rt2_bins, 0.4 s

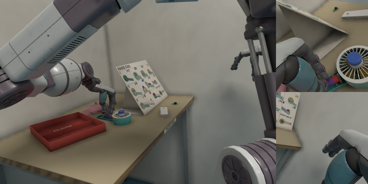R 512 -396 180, 34 5 -94, 93 15 34, 119, tips 21 -14 152, 30 130 154, 6 130 154. L 613 329 46, 1 0 -100, -65 76 -1, 0, tips 22 -48 152, 30 -66 153, 6 -69 154. Base. Camera -432 378 358, 96 -20 -21, -22 -97 -8

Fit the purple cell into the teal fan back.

0 128 128 128 128 128 128 0 128 128 128 128 128 128 128 128 128 128 128 119 128 128 128 249 128 130 130 128 125 129 128 127 128 128 128 128
